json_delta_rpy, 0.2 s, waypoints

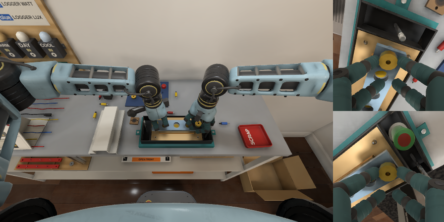R 384 -119 888, -9 6 -99, -56 -83 0, 20, tips 18 -19 131, 19 18 131, -19 13 129, -19 -12 129. L 405 29 887, 3 -9 -99, 94 33 0, 21, tips 18 18 130, 19 -19 131, -19 -13 129, -19 13 129. Base. Head 0 55. Camera 126 -1 1363, 57 0 -82, 0 -100 0

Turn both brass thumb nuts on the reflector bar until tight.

{"right": {"position": {"x": 16.0, "y": 8.0, "z": 0.0}, "rotation": {"roll": 0.0, "pitch": -0.2, "yaw": -60.2}, "grip": 0.04, "thumb": {"thumb_x": 0.9, "thumb_y": 18.7, "thumb_z": -7.6}, "index": {"index_x": 0.0, "index_y": -26.7, "index_z": -13.3}, "middle": {"middle_x": 0.0, "middle_y": -20.7, "middle_z": -10.1}, "ring": {"ring_x": 0.0, "ring_y": 20.7, "ring_z": -9.8}}, "left": {"position": {"x": -18.0, "y": 4.0, "z": 0.0}, "rotation": {"roll": -0.1, "pitch": 0.1, "yaw": -60.2}, "grip": 0.04, "thumb": {"thumb_x": 0.0, "thumb_y": -18.8, "thumb_z": -7.7}, "index": {"index_x": 0.0, "index_y": 30.5, "index_z": -15.3}, "middle": {"middle_x": 0.0, "middle_y": 21.0, "middle_z": -11.3}, "ring": {"ring_x": 0.0, "ring_y": -21.0, "ring_z": -11.3}}, "base": {"forward": 0.0, "left": -0.2, "turn_left": -0.1}, "head": {"pan": 0.2, "tilt": -0.1}}
